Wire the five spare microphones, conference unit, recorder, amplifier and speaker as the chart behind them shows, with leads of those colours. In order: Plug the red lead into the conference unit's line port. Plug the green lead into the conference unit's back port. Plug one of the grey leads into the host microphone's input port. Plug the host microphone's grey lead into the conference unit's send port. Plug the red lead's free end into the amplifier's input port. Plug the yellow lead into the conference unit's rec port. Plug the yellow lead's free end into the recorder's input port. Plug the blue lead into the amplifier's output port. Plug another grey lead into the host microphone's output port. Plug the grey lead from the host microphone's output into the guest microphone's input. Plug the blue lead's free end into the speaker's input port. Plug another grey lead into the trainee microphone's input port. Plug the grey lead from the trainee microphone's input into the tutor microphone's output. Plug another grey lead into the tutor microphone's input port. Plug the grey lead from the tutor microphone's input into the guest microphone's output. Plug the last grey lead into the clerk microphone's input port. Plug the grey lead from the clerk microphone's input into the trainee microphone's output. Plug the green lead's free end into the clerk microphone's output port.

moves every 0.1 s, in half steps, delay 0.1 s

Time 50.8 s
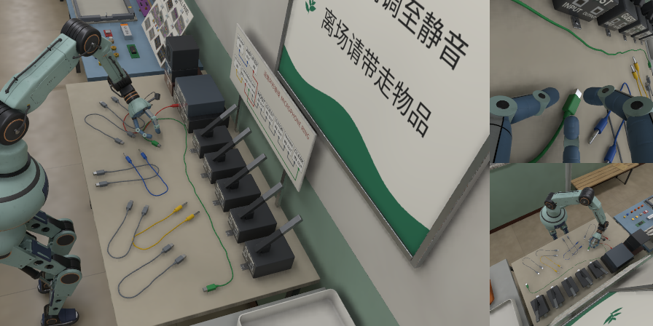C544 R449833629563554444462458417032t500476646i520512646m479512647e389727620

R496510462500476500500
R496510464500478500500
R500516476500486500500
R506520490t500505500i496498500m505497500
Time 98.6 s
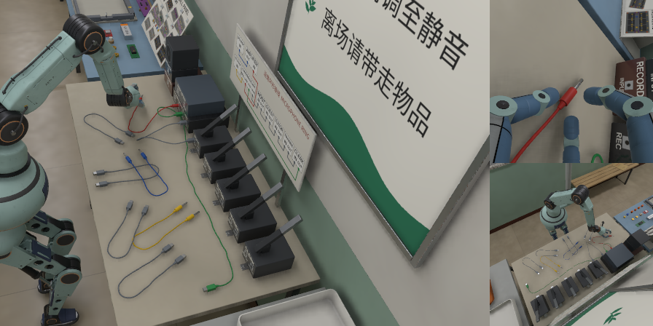C544 R421832682512559580590460517032t500476646i521512646m479512646e397714605

R506506512
R512510526
R514512534
R514512532m501500500
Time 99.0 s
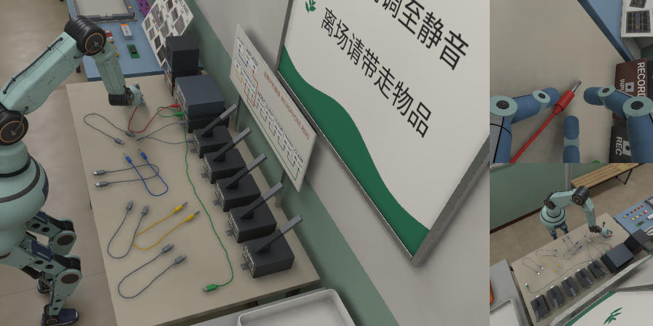C544 R423834686511559580590460517032t500476646i521512646m479512646e397716606

R510516520t500504499i495497498m505497498
R504520512t500499500i500500501m501500500
R502518506t500503499i496498499m504498499
R500512502t500499501i502501501m498501501
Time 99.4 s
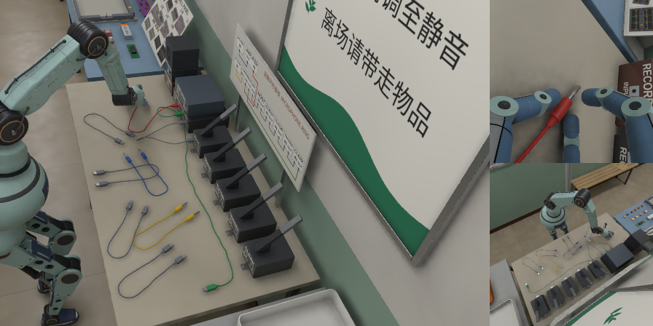C544 R425838690511559580590460517027t500478646i519511646m482511646e398722609

R500508498t500502500i497498499m503498499
R500508498t500504499i493496497m507496497
R502508500t500497502i500500501m498500501
Rt500494503
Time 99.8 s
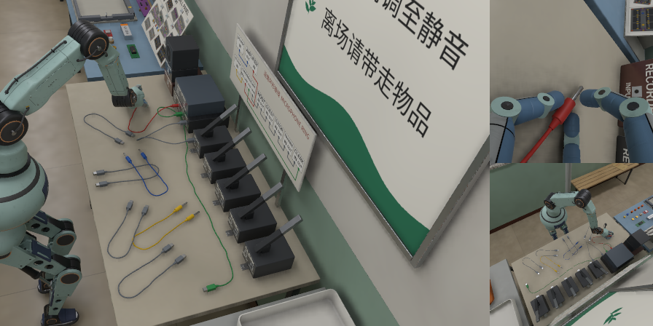C544 R424839690511559580590460517017t500484644i515508645m486509644e398722610

Rt500492504
Rt500499503i497498501m501499502
Rt500501502i495497500
Rt500502502m502498501
